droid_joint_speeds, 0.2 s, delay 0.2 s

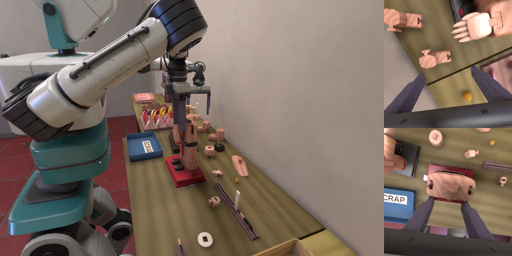R joints 123 13 -108 101 -61 75 78, 391 -9 220, 2 1 -100, 1 -100 -1, 59. L joints 94 35 -101 47 -82 85 -95, 613 362 117, 0 0 -100, -96 28 0, 102. Torso joints 338. Base. Camera 199 -684 518, 31 86 -41, 94 -33 1

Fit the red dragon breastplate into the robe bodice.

[0.04, 0.01, 0.03, 0.00, 0.03, 0.04, 0.00, 0.62, 0.01, 0.02, 0.00, 0.05, 0.00, 0.00, 0.02, 0.21, 0.000, 0.000, 0.000, 0.00]
